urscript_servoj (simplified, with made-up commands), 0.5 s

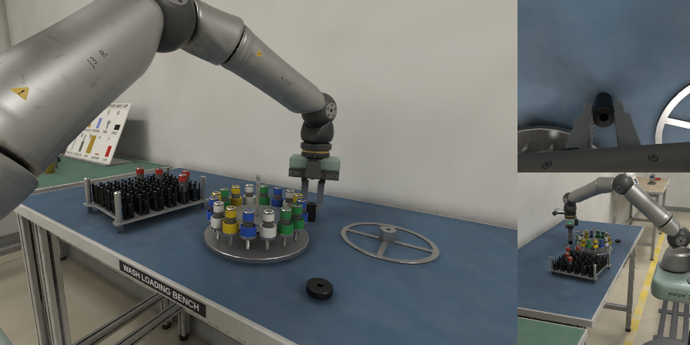R joints -14 44 -34 78 25 66 -41, 646 -71 35, 0 0 -100, 31 -95 0, 22. Torso joints 437. Camera 63 -293 243, 82 53 -21, 55 -84 3
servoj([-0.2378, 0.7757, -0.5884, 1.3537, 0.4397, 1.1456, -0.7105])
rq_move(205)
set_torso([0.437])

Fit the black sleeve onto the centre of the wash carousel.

servoj([-0.2448, 0.7100, -0.6016, 1.3124, 0.3993, 1.2414, -0.6827])
rq_move(225)
